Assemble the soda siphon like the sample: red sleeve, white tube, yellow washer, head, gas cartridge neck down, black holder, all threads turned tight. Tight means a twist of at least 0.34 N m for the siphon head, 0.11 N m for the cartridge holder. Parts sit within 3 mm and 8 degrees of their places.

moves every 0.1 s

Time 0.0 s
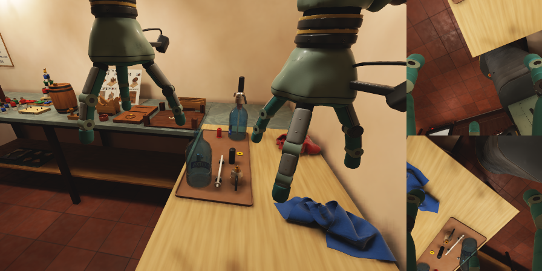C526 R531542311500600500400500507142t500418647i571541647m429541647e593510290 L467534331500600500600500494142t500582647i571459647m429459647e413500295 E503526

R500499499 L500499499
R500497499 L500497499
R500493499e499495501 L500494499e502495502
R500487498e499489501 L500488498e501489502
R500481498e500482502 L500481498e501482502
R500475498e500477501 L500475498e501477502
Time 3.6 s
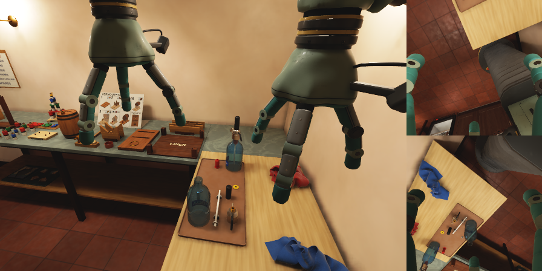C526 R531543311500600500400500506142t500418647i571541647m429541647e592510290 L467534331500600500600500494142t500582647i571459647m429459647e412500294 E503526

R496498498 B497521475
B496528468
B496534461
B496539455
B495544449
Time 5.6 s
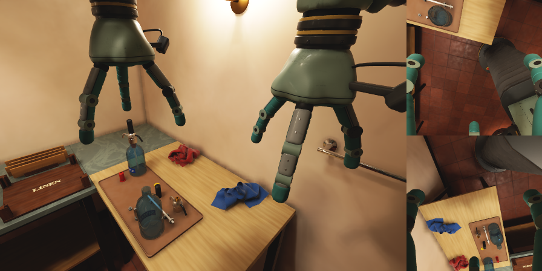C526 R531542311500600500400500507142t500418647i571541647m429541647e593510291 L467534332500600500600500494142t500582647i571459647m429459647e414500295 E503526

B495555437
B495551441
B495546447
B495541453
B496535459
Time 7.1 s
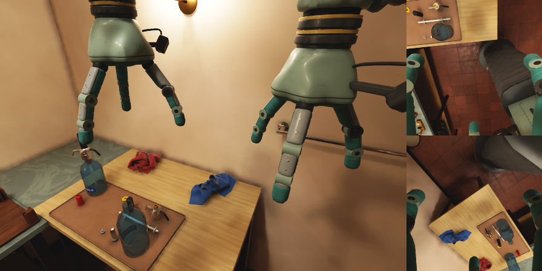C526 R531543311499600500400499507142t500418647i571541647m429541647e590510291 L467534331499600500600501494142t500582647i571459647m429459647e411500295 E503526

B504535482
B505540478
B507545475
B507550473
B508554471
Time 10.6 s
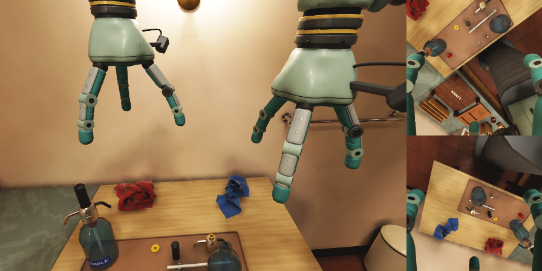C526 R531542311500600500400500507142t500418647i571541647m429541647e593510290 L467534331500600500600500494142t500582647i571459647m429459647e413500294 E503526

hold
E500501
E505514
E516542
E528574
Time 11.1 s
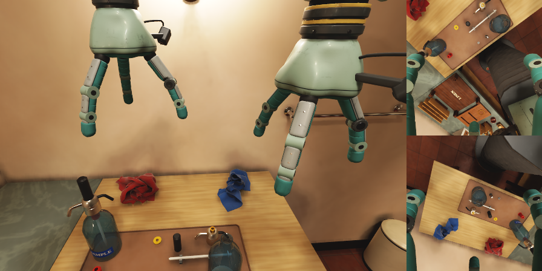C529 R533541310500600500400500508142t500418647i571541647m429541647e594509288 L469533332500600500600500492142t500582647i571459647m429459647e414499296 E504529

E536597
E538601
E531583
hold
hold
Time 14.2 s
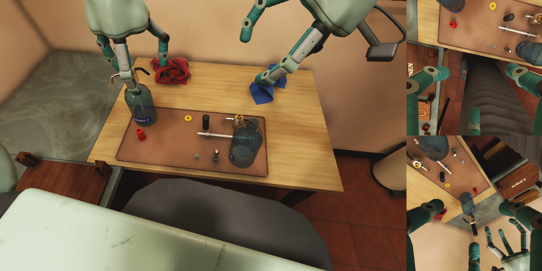C557 R522555321447584514418454465081t500446647i539523647m461523647e610540290 L464571330500600500578500563081t500555647i539478646m461477646e395524320 E514557

R474528515523481521500t500509500i491495500m509495500 L469564497500452500500t500491500i489506487m511506488
R474527514524482521500t500511500i495497500m505497500 L471564500500452500500t500489497i496502494m509505489
R474527513525483521500t500512500i496498500m504498500 L472564504500452500500t500488492i496502494m503502494
R473527514526484520500t500505500 L474563508500453500500t500488489i498501497m502501497
R472528514527486520500t500507499i488493497m512493497 L475563513500454500500t500489491i499501499
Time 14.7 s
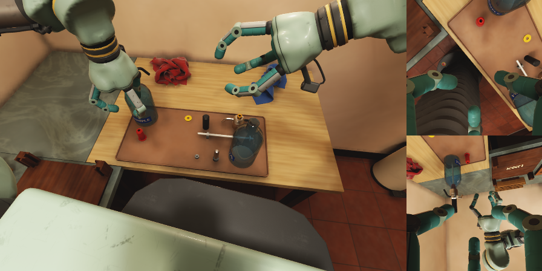C557 R510566328421558521447453429058t500461647i531518647m469518647e611568288 L451599331500600500520500598052t500537640i528484634m472484633e383543316 E514557

R470528515528488520500t500504500i499500500m501500500 L476563518500455500500t500491498i492504496m508505496
R469529516529490519500t500508499i493496498m507496498 L478563522501457501500t500503503i499500499m501500499
R466529517530492519500t500502500i505503501m495503501 L481562525501459501500t500502500m499500500
R464528517530494518500 L483561529501462501500t500498496i499501500m500500501
R461527517528496517500 L485560531501465500500t500491495i491506496m509505496
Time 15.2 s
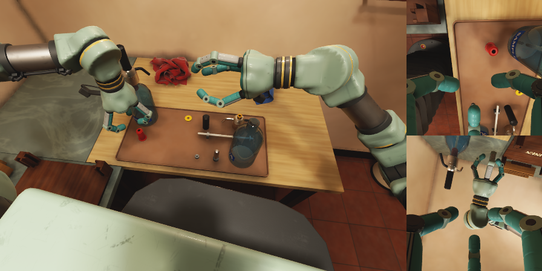C557 R496578335406524524470477407049t500466646i528516646m472516646e601597284 L442626341500600499459500591046t500533636i526485632m474485632e379558312 E514557

R461522515524498515500 L488558532501470500500t500498497i501500501m499499501
R463517513520499512500 L492555528501475500500
R469510510514500508500 L496548520501483500500e513521509
R477504506509500505500 L498538509501490500500e510517506
R487500502 L500522502501495500500
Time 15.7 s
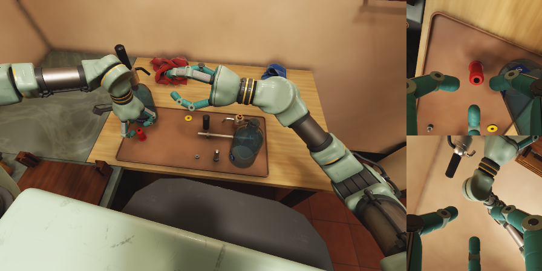C557 R482584341403501526474498403053t500466646i530517647m470517647e585612282 L439649352500600499431500572045t500531633i526485633m474485633e384568314 E514557

R494499500502500501500
L501501499
R500498498 L501499499500500500500
L501499499
hold
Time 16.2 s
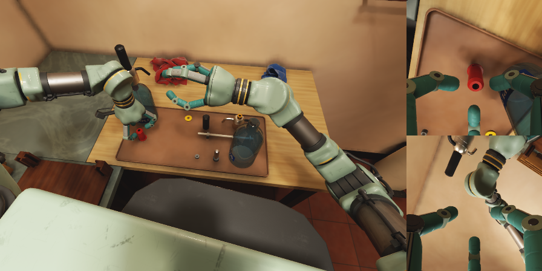C557 R480584342403500526474500403053t500466646i530517647m470517647e583612282 L439651352500600500429500571045t500531633i526485633m474484633e384570315 E514557

L501503498t500497500i495503500m504503500
L501511498
L501518499m505503500
L501522499t500494500i495503500m505503500
L501518499i495503500m505503500
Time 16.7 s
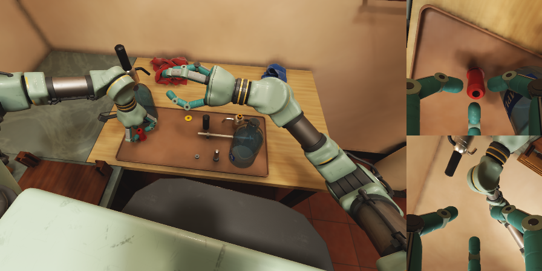C557 R480584342403500526474500403053t500466646i530517647m470517647e584612282 L439657352500600500429500571035t500527633i521488633m478488633e385572315 E514557

Lm505503500
L500503499t500496500i495503500m505503500
Li495503500m505503500
Lt500496500i495503500m505503500
Lt500500499i499501499m501501499
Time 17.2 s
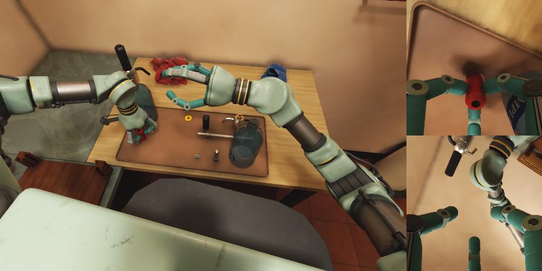C557 R480584342403500526474500403053t500466646i530517647m470517647e584612282 L439660352500600500429500571022t500521633i515491633m484491633e385574315 E514557

Lt500497497i495502496m505503496
L501499499t500494495i491505493m509505493
Lt500492495i489506492m511506492
hold
hold
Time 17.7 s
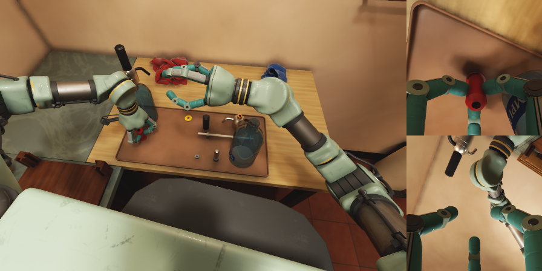C557 R480584342403500526474500403053t500466646i530517647m470517647e584612282 L439660352500600500429500571020t500520632i514492632m486492632e386574315 E514557

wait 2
L501497498
hold
L501496498
L501497498
hold
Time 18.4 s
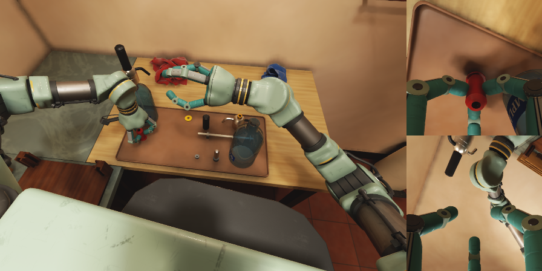C557 R480584342403500526474500403053t500466646i530517647m470517647e584612282 L439659352500600500429500571020t500520632i514492632m486492632e385574315 E514557

hold
L500486499
L500471499499500498500
L501452499498500490500
L501440498495500481500
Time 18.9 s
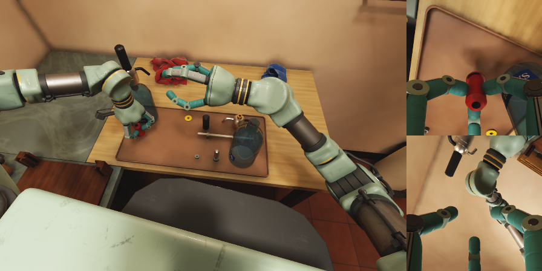C557 R480584342403500526474500403053t500466646i530517647m470517647e583612282 L439649352506600498430505571020t500520632i514492632m486492632e383570313 E514557

L503434498493500472500m509507494
L504433498491500465500
L506436498490500461500
L508439499490500460500
L510442498490500459500
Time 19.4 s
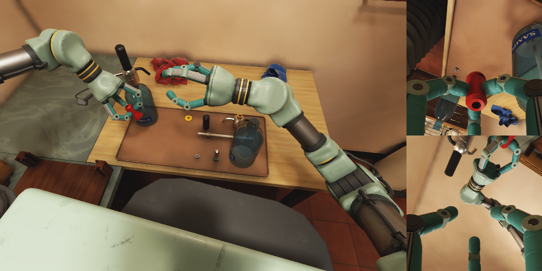C557 R480584342403500526474500403053t500466646i530517647m470517647e584612282 L442625351548586486441544568020t500520632i514492632m485492632e372563303 E514557

L511444498490500459500
L513445497490499459500
L515445496490499459500
L520443495490500460500
L525443494490500460500
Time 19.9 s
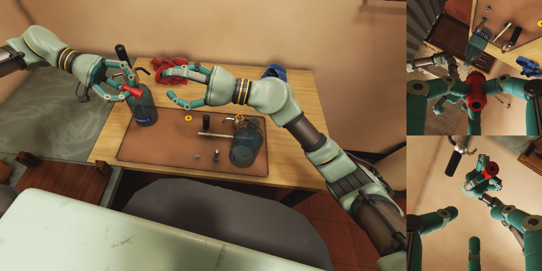C557 R480584342403500526474500403053t500466646i530517647m470517647e584612282 L450599350590537476482580557020t500520632i514492632m485492632e370565299 E514557

L535448491491500463500e506512506
L542456489492500468500
L543471488494500478500
L538486489496500488500
L525495492
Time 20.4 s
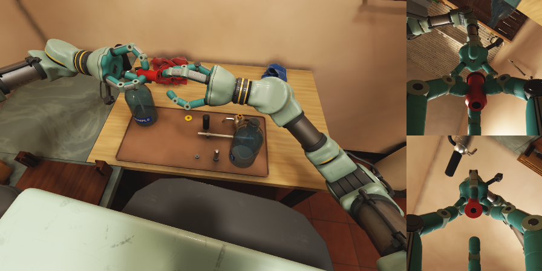C557 R480584342403500526474500403053t500466646i530517647m470517647e584612282 L465584346597502474511587549020t500520632i514492632m485492632e372570301 E514557

L513498495500500498500
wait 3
L501499498
hold
hold
L501499498
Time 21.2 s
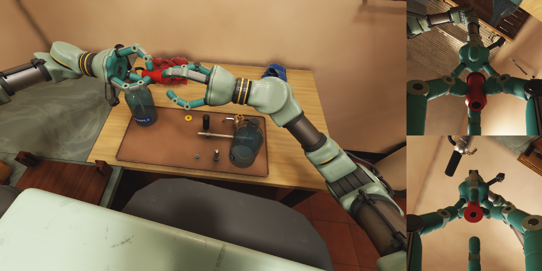C557 R480584342403500526474500403053t500466646i530517647m470517647e584612282 L468584345597500474513587548020t500520632i514492632m485492632e373571302 E514557

hold
L501499498t500493497i491506493m509507493
L501499498
hold
hold
R496500500t500504500i496497500m504497500
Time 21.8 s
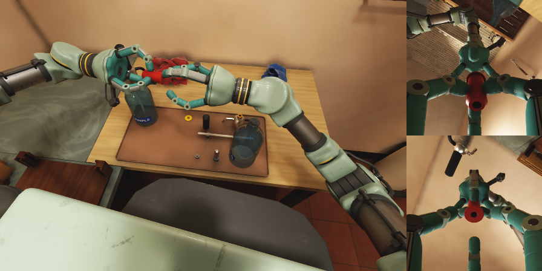C557 R480584342403500526474500403053t500466646i530517647m470517647e584612282 L468584345597500474513587548020t500521632i514492632m485492632e373571302 E514557

R492501502
R488501503t500504500i496497500m504497500
R488499503t500504500i496498500m504498500
Rt500504500i496498500m504498500
R496498500t500504500i496498500m504498500
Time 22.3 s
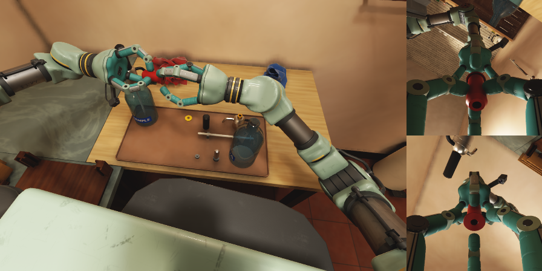C557 R476584344403500525475500403039t500472646i524514647m476514647e580612284 L468584345597500474513587548020t500521632i514492632m485492632e373571302 E514557

Rt500504500i496498500m504498500
Rt500504500i496498500m504498500
Rt500504500i496498500m504498500
Rt500504500i496497500m504497500
Rt500504500i499500500m501500500
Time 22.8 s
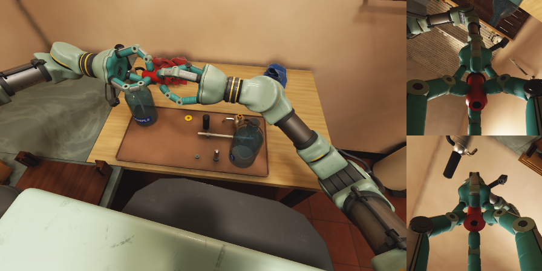C557 R475585344403500526474500403030t500477647i520511647m480511647e580612284 L468584345597500474513587548020t500521632i514493632m486492632e373571302 E514557

Rt500503498i494496497m506497497
Rt500512495i483490491m517490491
Rt500520490i473484483m527484483
Rt500522489i472484481m528484481
Lt500495497i493504495m506506496
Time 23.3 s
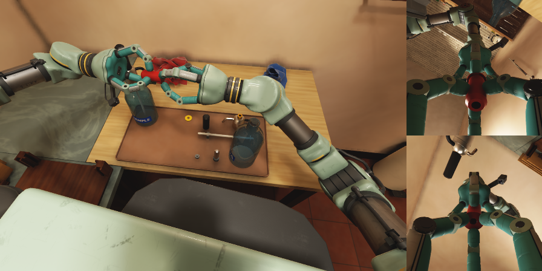C557 R476585344403500526474500403017t500484644i514508644m485508645e580612284 L467584345597500474513586549019t500521632i514493631m486492631e373571302 E514557

Ri476486484m524487484 L502499498t500498499i497501499m502502499
Rt500517491m525486483 L501499498t500501500i500499500m499500500
L500499498t500502500i502498500m498499500
Ri477486484 L498498499t500503500i503498500m497498500
R500498498 L490498502t500504500i504498500m497498500
R502498498 L480498504t500505500i506496500m494496500
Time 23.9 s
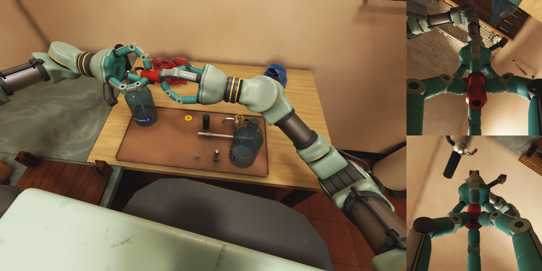C557 R475585344403500526474500403017t500483644i513508644m486508645e580612284 L465584346597500474513586548028t500525632i518491632m482490631e373570302 E514557

R510498495 L475501500501500502500t500502501i505496501m495497501
R521498493499500497500 L478506492503501504500
R534497490495500490500 L498514482507502509500t500499500
R543494488491501482500 L521520474511504513500
R547492488488501476500 L542527474516506518500
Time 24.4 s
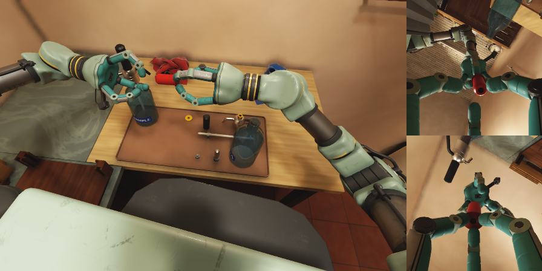C557 R485584341404510525474498403017t500483644i513508644m486508645e590607284 L462589342596510473507584554035t500526633i522488633m478488632e371568298 E514557

R547492488486502472500 L553532478519508522500
R543492490486503470500 L557536486522510526500m500499500
R540492491485504468500 L558537494523512528500
R537493491486504468500 L556539503524514530500
R536493491486504468500 L555540509524516531500
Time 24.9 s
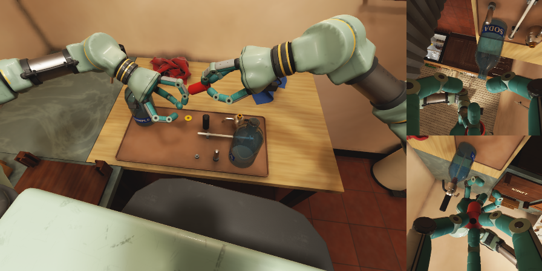C557 R502583337419554522467490406016t500483644i513508644m486508645e605578290 L484606337580551468491563577036t500526632i522487633m478487632e381569312 E514557

R536495491486505468500 L552542515524518531500e573485562
R536495491487506468500 L549544519523520532500
R536497491488506468500 L545547523521521532500
R536499491488506468500 L541550525519521531500
R538503491488507468500 L537553526516521529500
